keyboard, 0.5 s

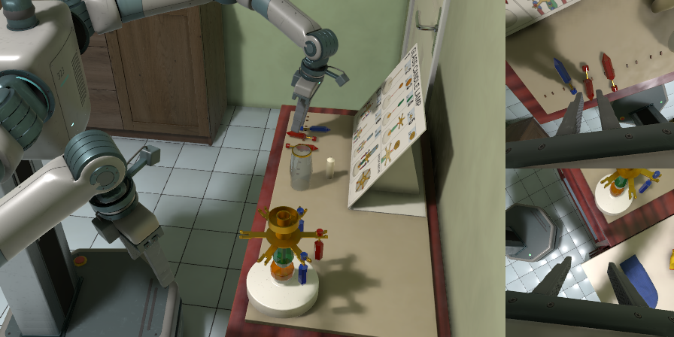R -191 742 664, 14 98 15, 69 1 -72, 75. L 107 929 1345, -19 98 8, -39 0 -92, 27. Camera 988, -1 63 78, 100 2 0

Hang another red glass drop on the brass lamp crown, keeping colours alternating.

L> f21 s1
